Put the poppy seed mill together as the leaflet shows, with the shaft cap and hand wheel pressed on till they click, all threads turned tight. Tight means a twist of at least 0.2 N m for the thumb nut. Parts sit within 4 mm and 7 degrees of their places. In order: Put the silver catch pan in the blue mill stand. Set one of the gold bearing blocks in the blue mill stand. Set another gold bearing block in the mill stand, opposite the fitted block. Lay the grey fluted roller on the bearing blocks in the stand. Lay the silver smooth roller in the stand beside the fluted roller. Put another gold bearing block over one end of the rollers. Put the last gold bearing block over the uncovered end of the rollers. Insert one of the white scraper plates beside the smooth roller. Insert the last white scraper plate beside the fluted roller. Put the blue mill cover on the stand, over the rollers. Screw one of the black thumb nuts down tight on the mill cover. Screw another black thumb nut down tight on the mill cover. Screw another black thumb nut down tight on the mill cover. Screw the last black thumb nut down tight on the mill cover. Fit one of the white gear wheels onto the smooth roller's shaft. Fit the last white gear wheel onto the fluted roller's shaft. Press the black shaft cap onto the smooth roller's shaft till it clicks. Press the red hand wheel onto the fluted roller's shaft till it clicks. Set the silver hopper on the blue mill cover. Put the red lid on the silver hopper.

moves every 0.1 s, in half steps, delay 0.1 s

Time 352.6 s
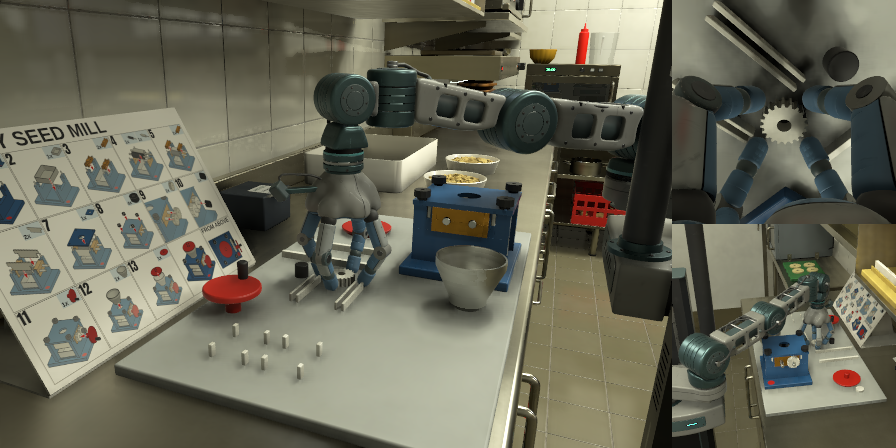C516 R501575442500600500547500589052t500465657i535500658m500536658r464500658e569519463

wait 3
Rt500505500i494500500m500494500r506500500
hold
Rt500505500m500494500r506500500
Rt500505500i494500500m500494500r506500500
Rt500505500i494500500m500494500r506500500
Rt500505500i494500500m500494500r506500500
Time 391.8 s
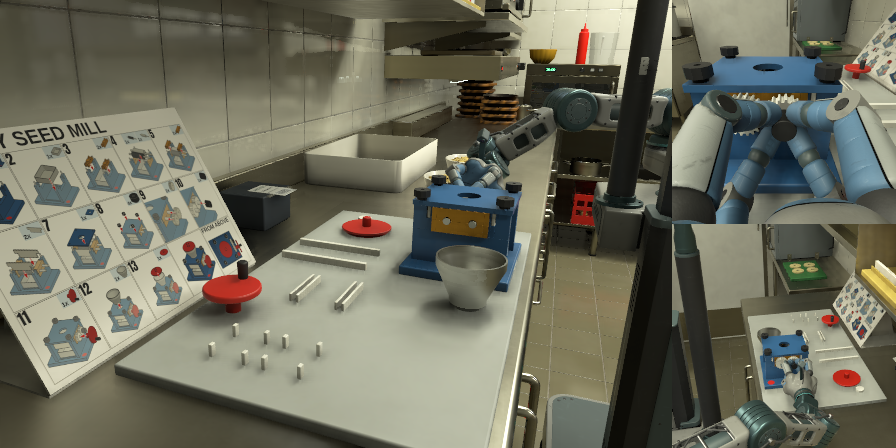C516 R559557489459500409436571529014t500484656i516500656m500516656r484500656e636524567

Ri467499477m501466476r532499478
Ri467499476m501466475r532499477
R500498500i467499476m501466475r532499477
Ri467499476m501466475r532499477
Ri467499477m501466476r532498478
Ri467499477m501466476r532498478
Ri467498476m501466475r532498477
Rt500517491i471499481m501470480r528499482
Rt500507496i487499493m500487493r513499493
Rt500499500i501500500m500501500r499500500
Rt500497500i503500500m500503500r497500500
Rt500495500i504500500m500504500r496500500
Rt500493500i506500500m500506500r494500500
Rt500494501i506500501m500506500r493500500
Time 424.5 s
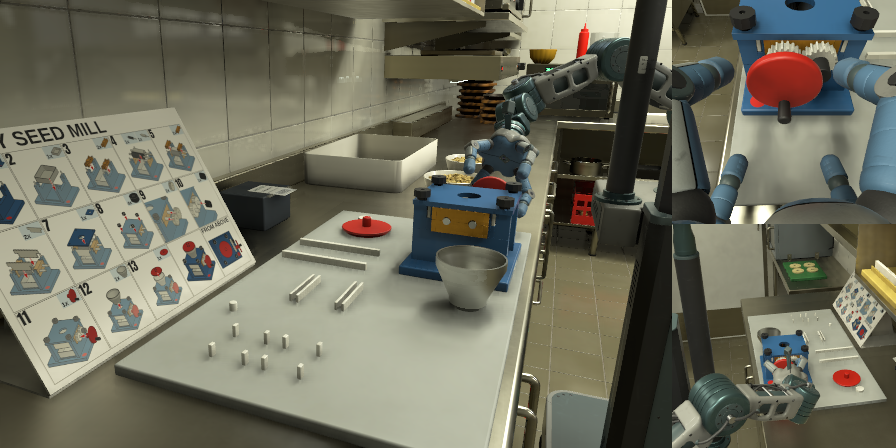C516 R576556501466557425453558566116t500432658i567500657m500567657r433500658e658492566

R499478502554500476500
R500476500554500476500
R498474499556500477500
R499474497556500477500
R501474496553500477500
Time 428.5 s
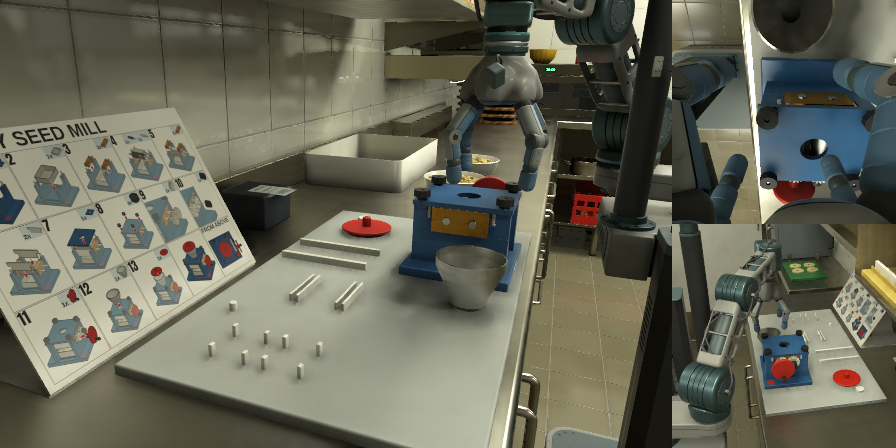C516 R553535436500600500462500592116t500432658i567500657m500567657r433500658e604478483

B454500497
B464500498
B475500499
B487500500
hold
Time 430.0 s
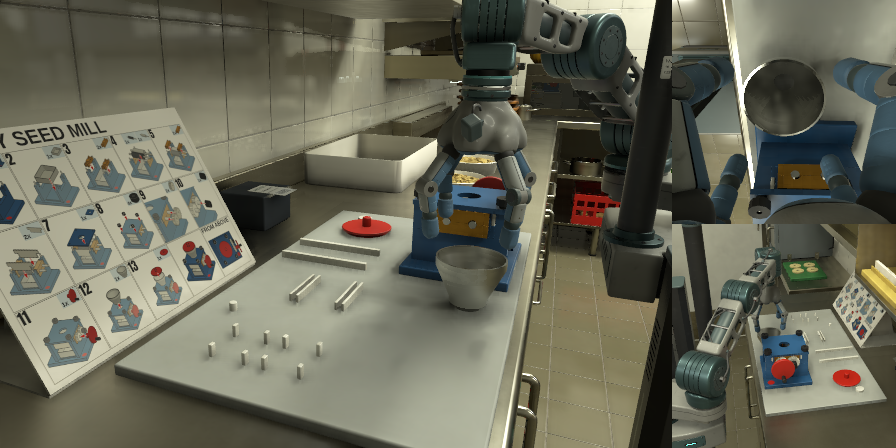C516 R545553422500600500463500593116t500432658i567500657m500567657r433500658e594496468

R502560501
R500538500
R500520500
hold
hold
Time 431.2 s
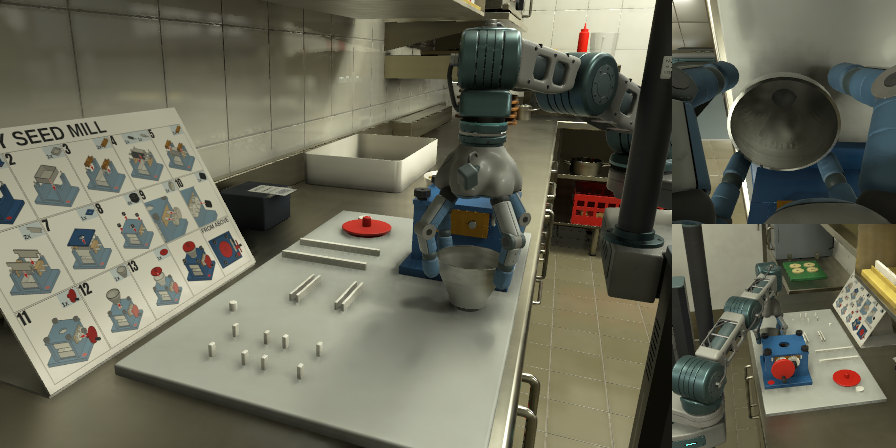C516 R545562422500600500463500593103t500438658i560500657m500560657r440500658e594506469

Rt500505500i495500500m500495500r505500500
Rt500505500i495500500m500495500r505500500
Rt500505500i495500500m500495500r505500500
Rt500505500i499500500m500500501r505500500
Rt500501500i498500500m500498500r502500500
Rt500506499i489500499m500489499r511500499
Rt500512497i479500496m500478496r520500496
Rt500516497i474500495m500473495r526500495
R500496500
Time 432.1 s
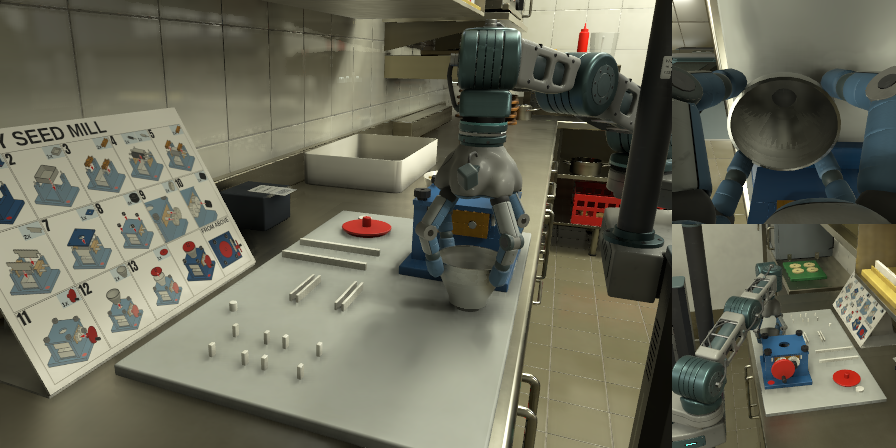C516 R545562422500600500463500593090t500446657i554500657m500555657r446500658e594506469

R500490500r525500495
R502476504
R504458512
R505434525
R508416539
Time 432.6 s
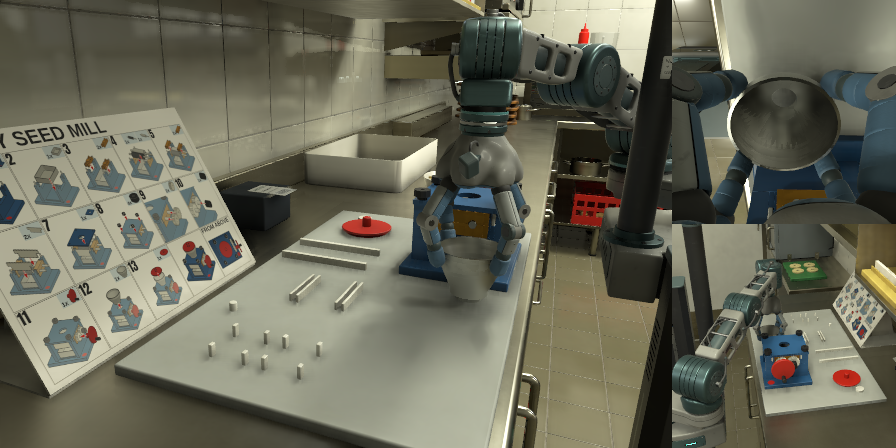C516 R545556423500600500463500593089t500446657i554500657m500554658r446500658e595497471

R510408550
R511408560
R511416567
R515428576
R518448586e533450548
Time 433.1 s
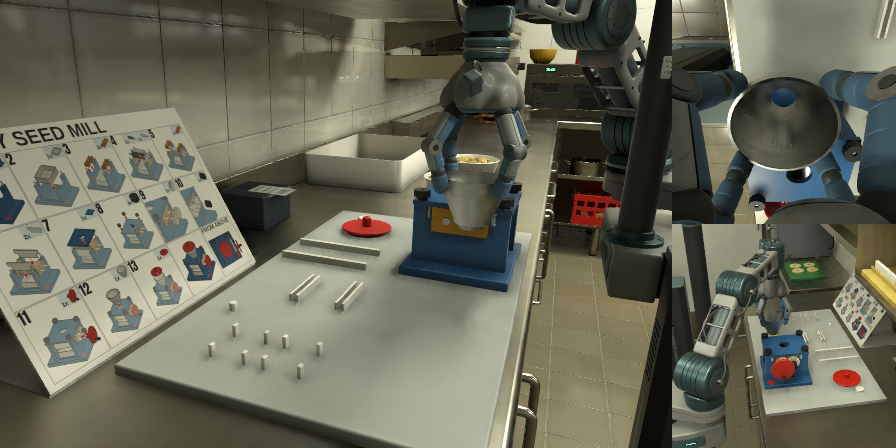C516 R548533438500600499463500593089t500446657i554500657m500554658r446500658e604475481

R519470596
R517492595
R516508582
R512514555
R506514530
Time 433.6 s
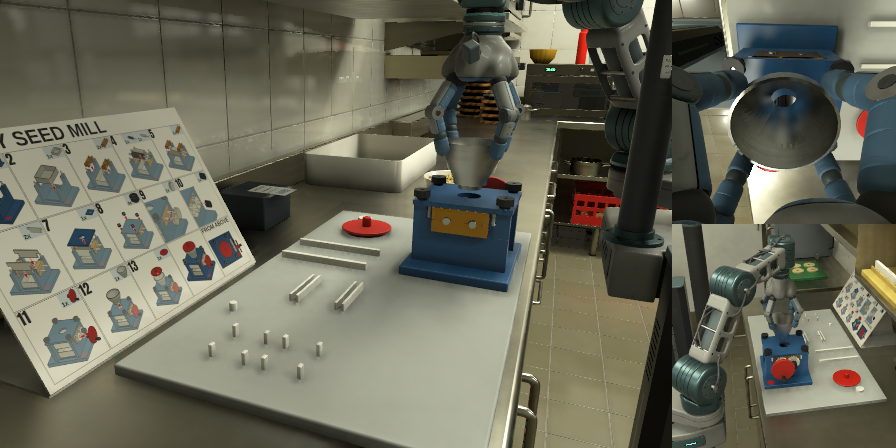C516 R552528460500600500463500593089t500446657i554500657m500554658r446500658e610472493

R503508514
hold
hold
hold
R503502499
R503506499
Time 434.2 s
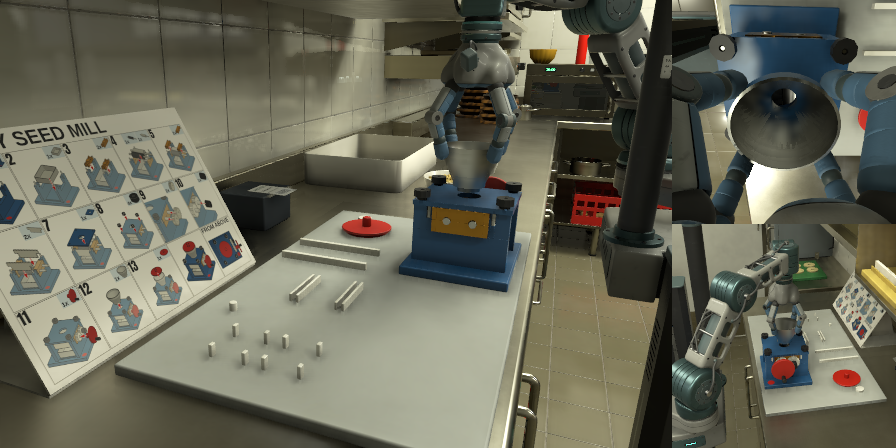C516 R553530464500600500463500593089t500446657i554500657m500554658r446500658e612474495

R503512499
R503520499
R503518499
R502512501
R500504500
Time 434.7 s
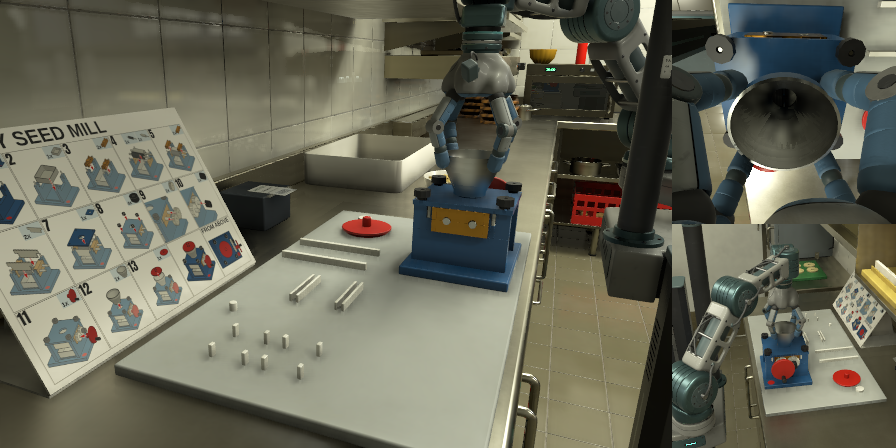C516 R554534464500600500463500593089t500446657i554500657m500554658r446500658e611478496

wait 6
R500502500t500512498i480501496m500480496r520501496
Rt500504500i492500499m500492499r508500499
Rt500499500i501500500m500501500r499500500
Rt500497500i503500500m500503500r497500500
Rt500495500i505500500m500505500r495500500
Rt500490500i510500500m500510500r490500500
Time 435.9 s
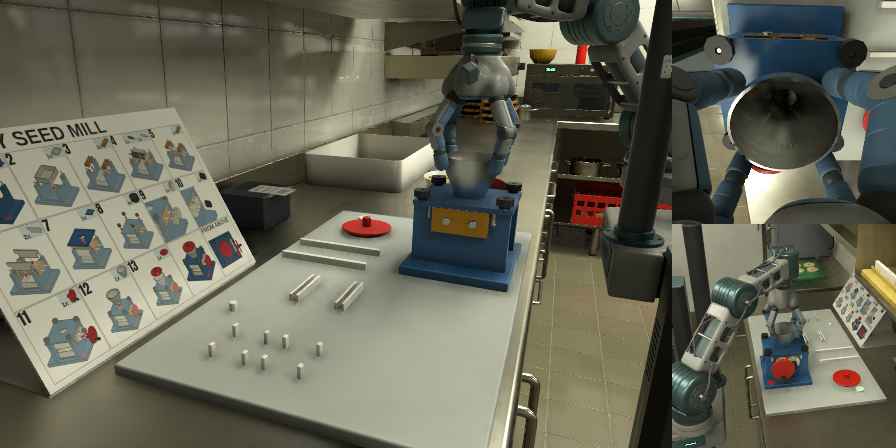C516 R554535464500600500463500593096t500443657i557500657m500557657r443500658e611478496

Rt500492500i508500500m500508500r492500500
Rt500496500m500505500r495500500
hold
R500494500
R500490500
R501480498
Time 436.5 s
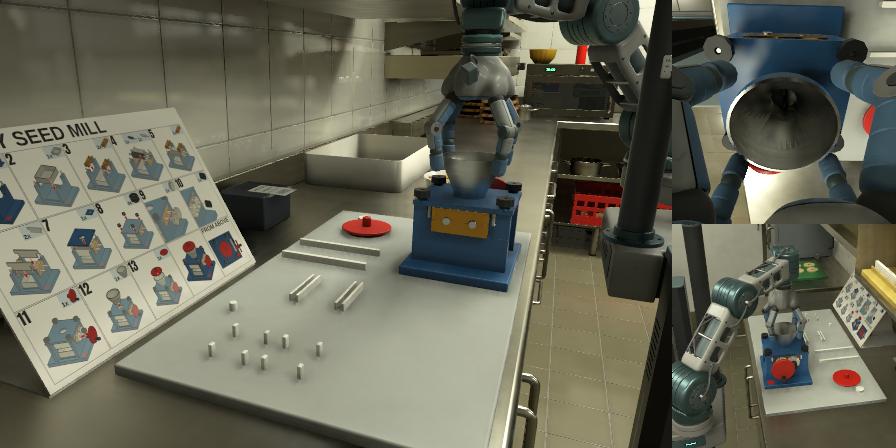C516 R553535464500600500463500593110t500435657i565500657m500564658r436500658e611478496

R501468498
R500468500
R500474500
hold
hold
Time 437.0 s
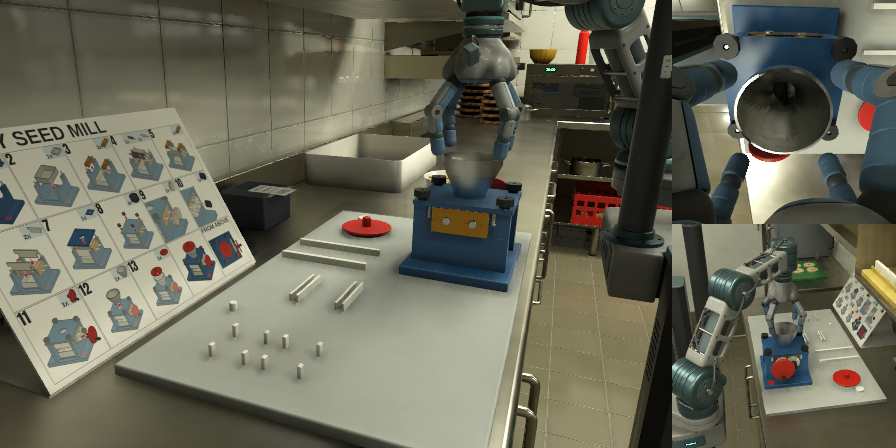C516 R553528464500600500463500593110t500436657i565500657m500564658r436500658e613471495

R502498501
hold
hold
R495494504t500505500i495500500m500495500r504500500
R489488510501500503500t500513500i488500500m500488500r512500500
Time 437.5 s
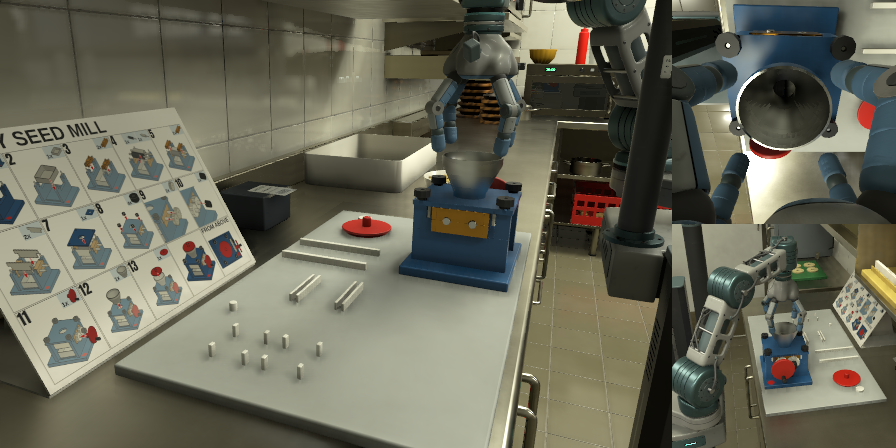C516 R554527464500600500463500593110t500436657i565500657m500564658r436500658e613471495

R475484527503500507500i488500500
R462482544505500510500t500512500i488500500m500488500r512500500
R443486561507500514500t500512500i488500500m500488500r512500500
R432494571507500519500t500512500i488500500m500488500r512500500
R432512575507500519500t500512500i488500500m500488500r512500500e450560529
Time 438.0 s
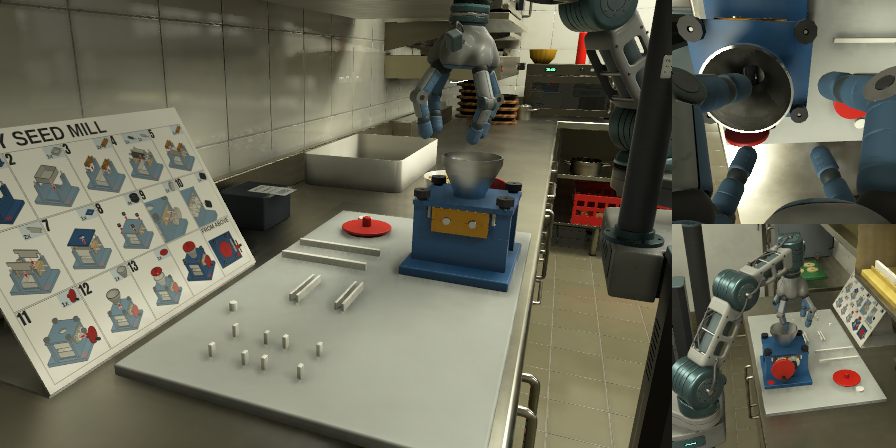C516 R543523475492600504463493593075t500454657i548500657m500548658r452500658e607477499

R437532571508500517500t500512500i488500500m500487500r513500500
R441556562507500512500t500512500i488500500m500487500r513500500
R448574557503500507500t500510500i488500500m500487500r513500500
R452584552t500505500i494500500m500494500r506500500
R453588550t500503500i495500500m500495500r505500500
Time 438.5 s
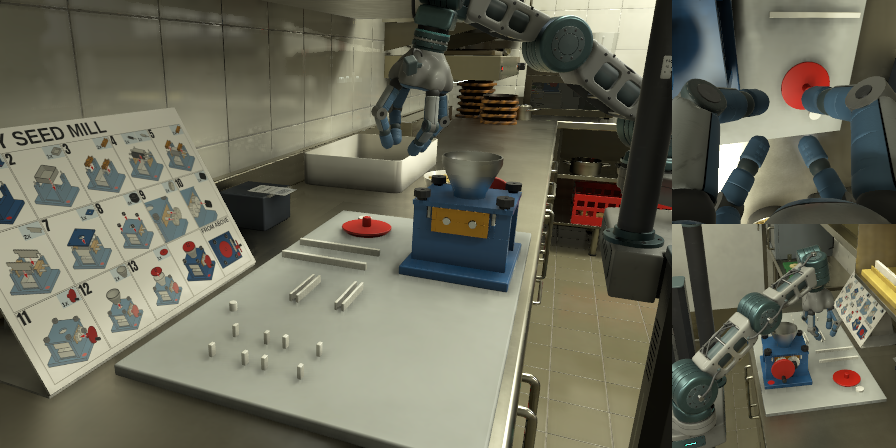C516 R527536492481598508464485592039t500472657i531500657m500530658r470500658e594497507

R454588549500500500500t500502499i497500499m500496498r504500498
R456584545498500499500t500506498i491500497m500490496r511500496
R463570538497500493500t500502500i497500499m500496499r504500499
R471552526494500487500t500504498i492500497m500492497r508500497
R480530516493500481500t500497501i502500502m500504502r495500502
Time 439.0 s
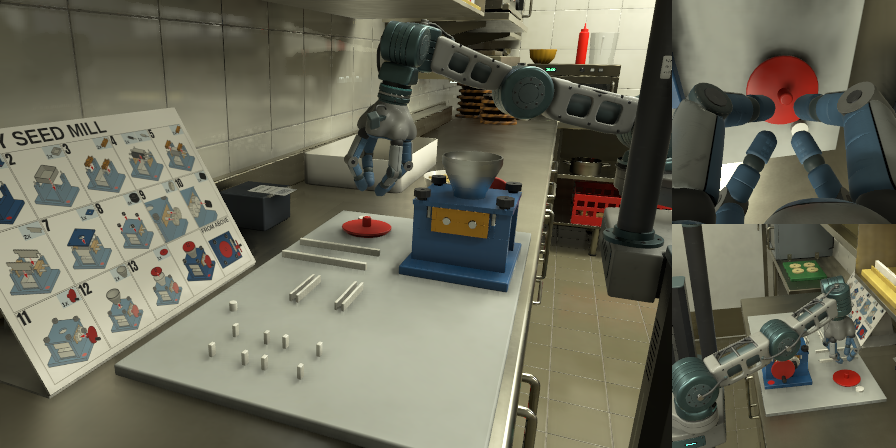C516 R517556504484599507463488592027t500476656i524500656m500522655r478500655e586512511

R488512507491500480500r495500502
R496502499494500484500
R501498498495500490500m500503501
hold
R500498500
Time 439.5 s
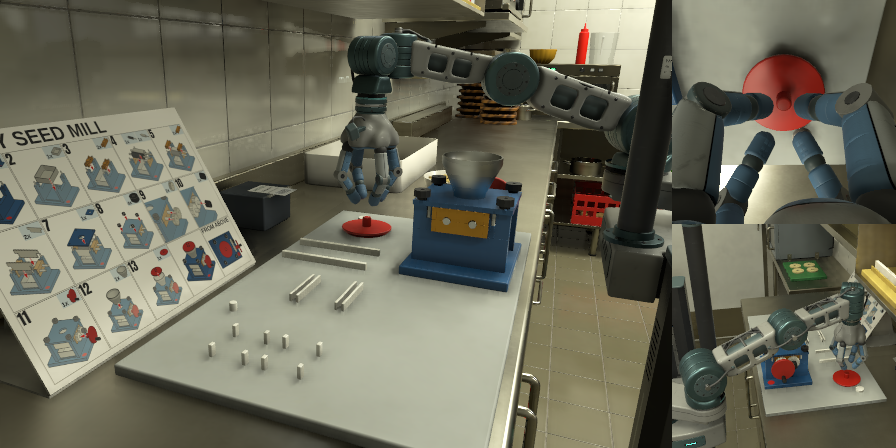C516 R515561506500600500462500593033t500474657i526500658m500525657r474500657e580504510

hold
hold
R500506500
R500516500
R500532500
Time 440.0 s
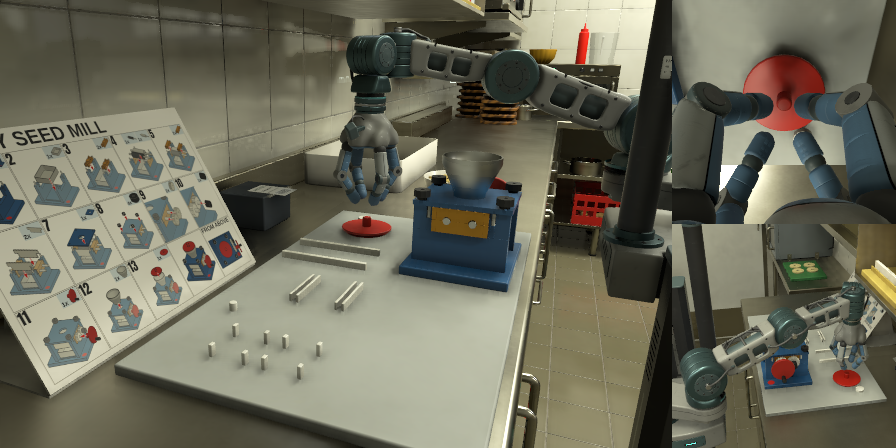C516 R515561506500600500462500593033t500474657i526500658m500526657r474500657e580505510

R500542500
R500544500
R500540500
R500528500
R500514500
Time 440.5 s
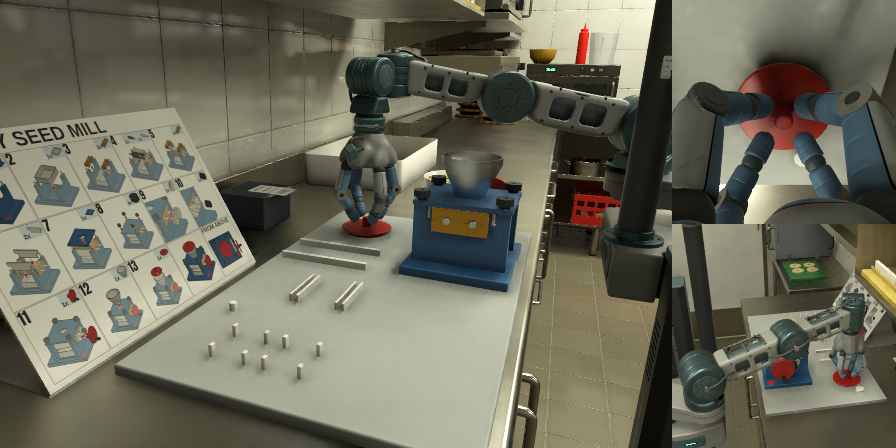C516 R514572506500600500463500593033t500474657i526500658m500526657r474500657e579516512

hold
hold
hold
hold
hold
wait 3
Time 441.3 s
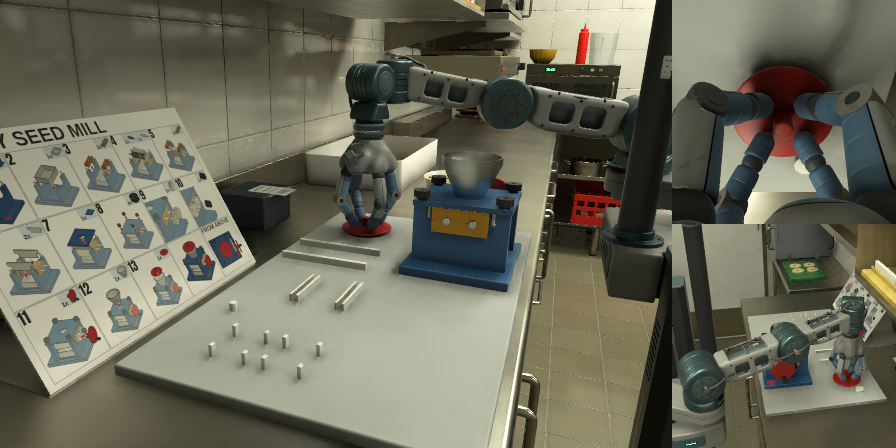C516 R514573506500600500462500593033t500474657i526500658m500526657r474500657e579516512

hold
hold
hold
hold
hold
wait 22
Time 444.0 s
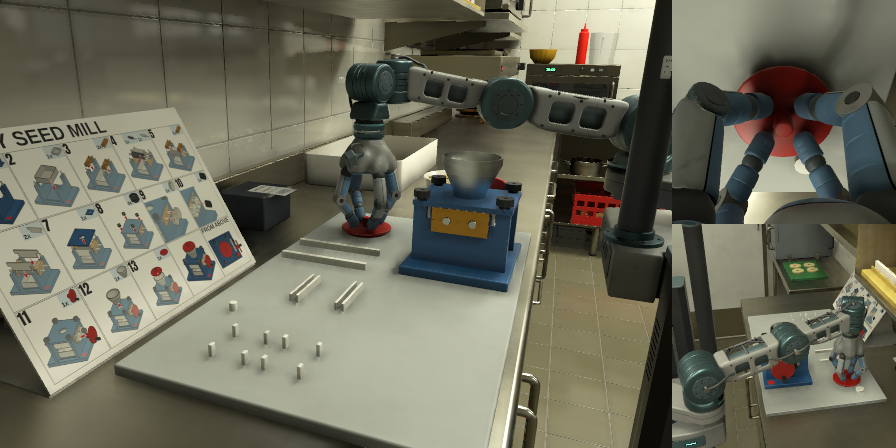C516 R514573506500600500462500593033t500474657i526500658m500526657r474500657e579516512

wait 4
Rt500504500i495500500m500496500r505500500
hold
Rt500504500i495500500m500496500r505500500
Rt500504500i495500500m500496500r505500500
Rt500504500i495500500m500496500r505500500
Rt500504500i495500500m500496500r505500500
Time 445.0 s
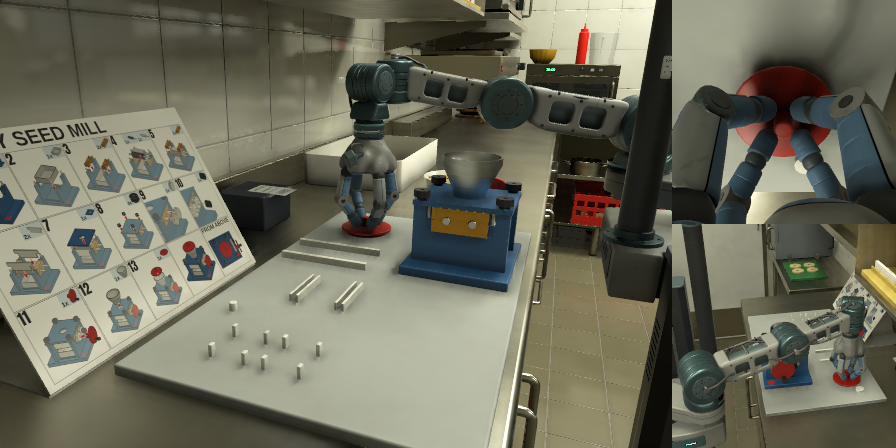C516 R514573506500600500462500593025t500478657i521500658m500522657r479500658e579516512

Rt500504500i495500500m500496500r505500500
Rt500504500i495500500m500496500r501500500
R500502500t500504500i499500499m500495500
Rt500501500i497500499m500499500r503500499
Rt500506497i488500494m500491495r513500494
Rt500511493i480500489m500483489r521500489
Rt500514492i476500486m500478487r525500486
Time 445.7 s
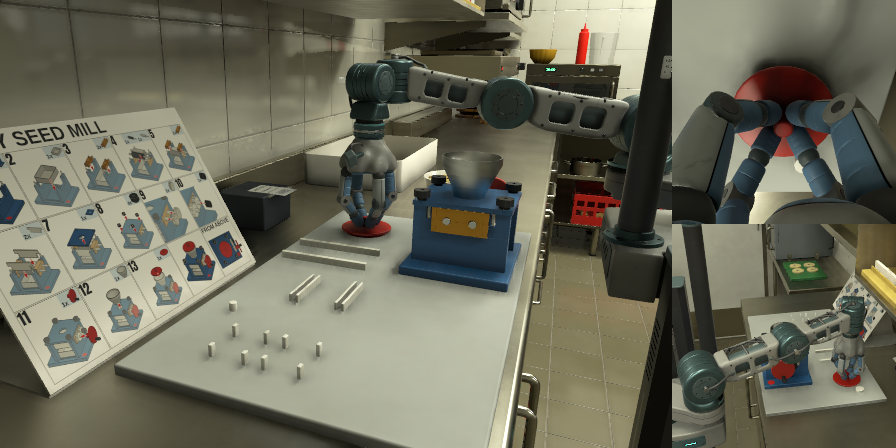C516 R514573506500600500462500593013t500484657i515500658m500516657r484500658e579516512

R500496500r524500486
R500490500501500503500r523500487
R503480499505500508500
R504472498507500514500
R508464495509500520500e519518503
R514456490507500522500
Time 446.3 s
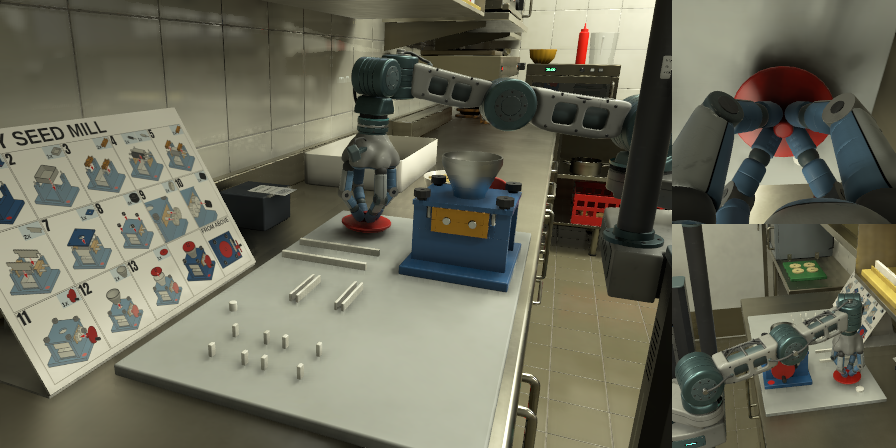C516 R515568506492600504463494593012t500485656i515500657m500516657r484500657e582519512

R523442476505500518500
R534428467505500510500
R540416457
R545410453500500500500
R548408452
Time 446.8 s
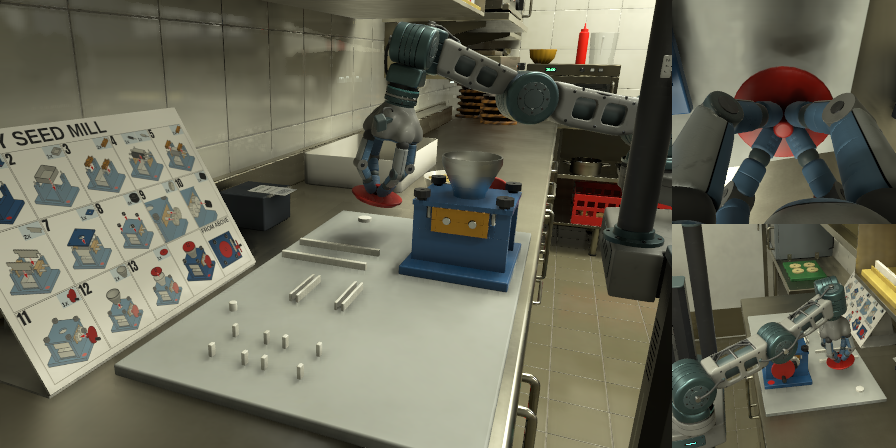C516 R522550498480598508464485592012t500485656i515500657m500516657r484500657e592507508

R549406451
R547408450498500496500
R549414446497500493500
R554428442495500490500
R560444437494500484500
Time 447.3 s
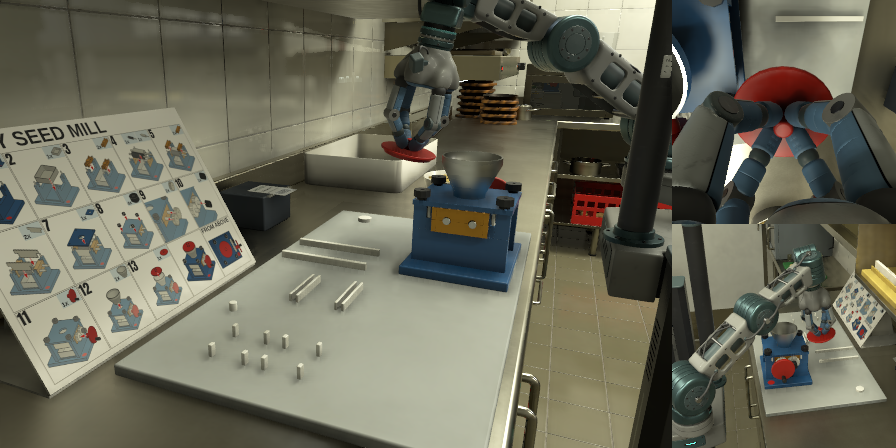C516 R533529486482598507464486592012t500485656i515500657m500516657r484500657e602488503

R566468431493500481500
R566490428491500480500
R558506437494500484500
R545516453496500488500
R529518474
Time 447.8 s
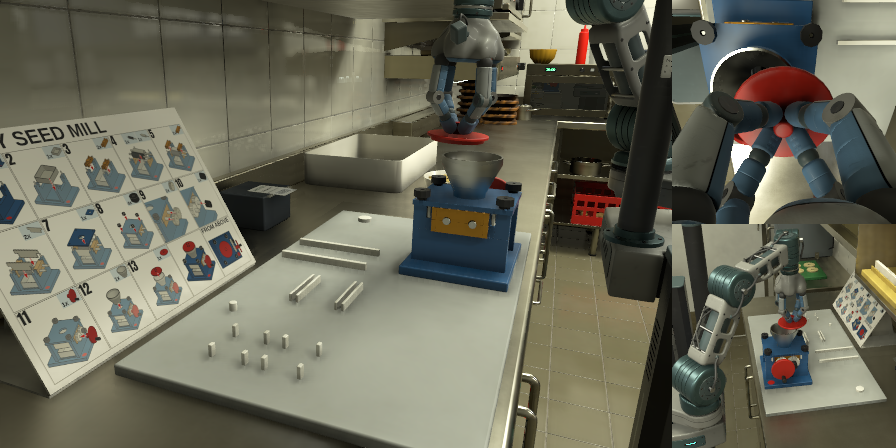C516 R550522468497600501463498593012t500485656i515500657m500516657r484500657e613469495

R515512488
R505506496
R501502498498500499500
hold
hold
